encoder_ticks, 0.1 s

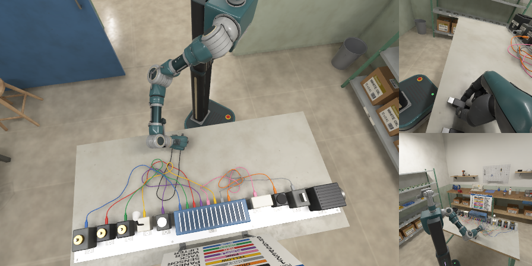R joints -48 20 58 83 91 -92 -80, 34 -446 15, -16 37 -91, 92 40 0, 5, tips 17 30 125, 16 56 125, 7 44 73, -10 40 65, -21 39 58. Torso joints 806. Base. Camera 330 -774 1142, -19 34 -92, 86 51 1
1505,2279,2705,2992,3080,998,1138,5,17,30,125,16,56,125,7,44,73,-10,40,65,-21,39,58,806,0,0,2048

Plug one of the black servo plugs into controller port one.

1508,2278,2703,2988,3082,1000,1133,0,18,54,117,20,38,118,7,44,70,-10,40,62,-20,39,56,806,0,0,2048
